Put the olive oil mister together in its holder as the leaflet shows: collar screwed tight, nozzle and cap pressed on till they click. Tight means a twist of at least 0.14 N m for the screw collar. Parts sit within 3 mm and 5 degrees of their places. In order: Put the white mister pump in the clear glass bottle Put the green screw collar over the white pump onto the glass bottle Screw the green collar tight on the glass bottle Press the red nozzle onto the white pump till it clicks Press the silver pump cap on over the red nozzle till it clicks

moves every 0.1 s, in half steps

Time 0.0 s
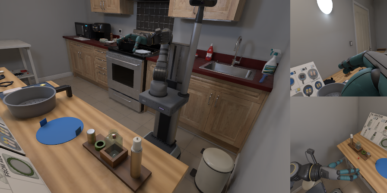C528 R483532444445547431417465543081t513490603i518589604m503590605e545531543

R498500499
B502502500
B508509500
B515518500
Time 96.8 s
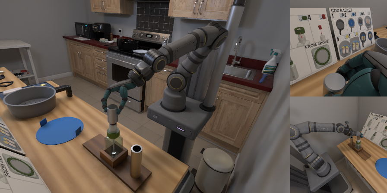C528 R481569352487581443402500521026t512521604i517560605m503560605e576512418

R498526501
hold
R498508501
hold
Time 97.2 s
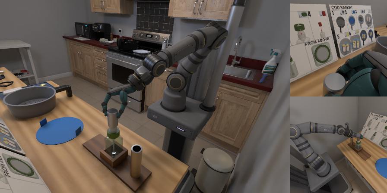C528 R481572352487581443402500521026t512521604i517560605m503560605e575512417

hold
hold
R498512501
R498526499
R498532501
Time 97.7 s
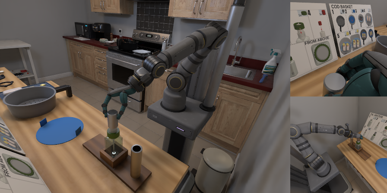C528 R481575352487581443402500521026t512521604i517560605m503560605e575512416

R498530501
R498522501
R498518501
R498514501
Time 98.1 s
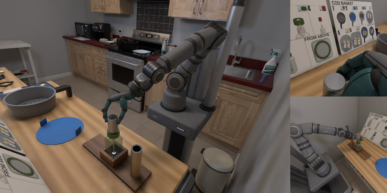C528 R481579352487581442402500521026t513521604i517560605m503560605e574512415

R498518501
hold
hold
hold
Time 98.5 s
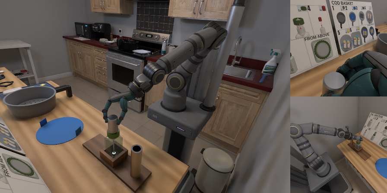C528 R481579353487580442402499521026t514521604i518559605m503559604e573512415

R498508499t499522493i500484496m501493498
R498504499t499508498i500495499m500498499
R498502499t500499500i500501500m500501500
Rt500499500
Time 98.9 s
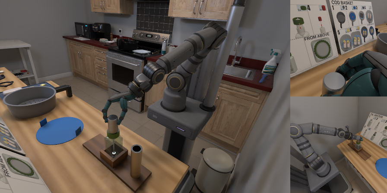C528 R481579353487581442402500521028t514519604i518560605m503560604e574512415

Rt500499500i499502500m500502500
Rt500499500i499502500m500503500
Rt500494500i500506500m500506500
Rt499490500i500508500m500509501
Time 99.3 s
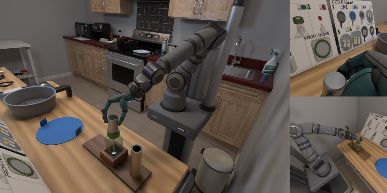C528 R481580352487581443402500521034t514517604i517563605m503563604e574512415

Rt499492500i500506500m500506501
Rt499496500i500502500m500502501
Rt499500500
Re507504494
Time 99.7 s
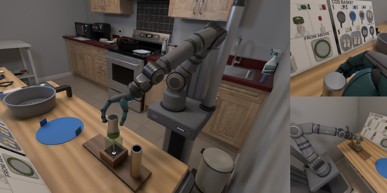C528 R481580352487581443402500521047t513509605i518568605m503568606e574512415

Re512510486
Re519516480
Rm500501500e522520477
Re525524474
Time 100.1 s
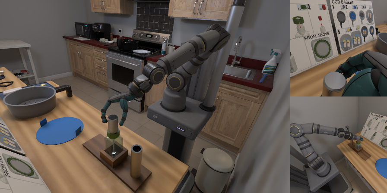C528 R481580352487581443402500521045t513510605i518568605m503568606e577515412

Re527528471
R500486508e530524483
R504466520e532518501
R507442538e537512518
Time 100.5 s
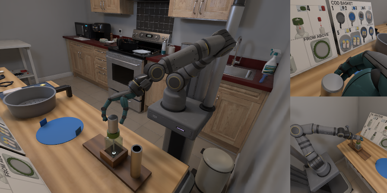C528 R482577354487581443402500521046t513510605i518568605m503569606e582519409

R509424550
R510416555
R510414555
R508426548
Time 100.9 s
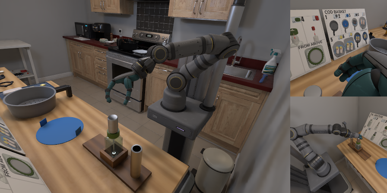C528 R484565362487581442402500521046t513510605i518568605m503569606e589521413

R505444536e520518496
R501466523e511516488
Re505512488
hold
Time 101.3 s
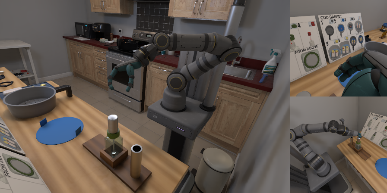C528 R485555368487581442402500521046t513510605i518568605m503569606e592524413

hold
hold
hold
hold
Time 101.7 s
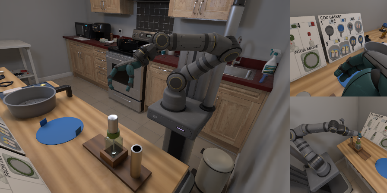C528 R485555368487581443402500521046t513510605i518568605m503569606e592524413

hold
hold
hold
hold
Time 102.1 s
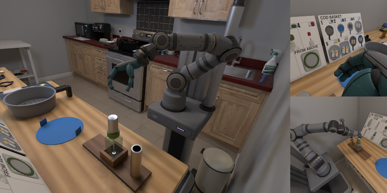C528 R485555368487581443402500521046t513510605i518568605m503569606e592524413

done
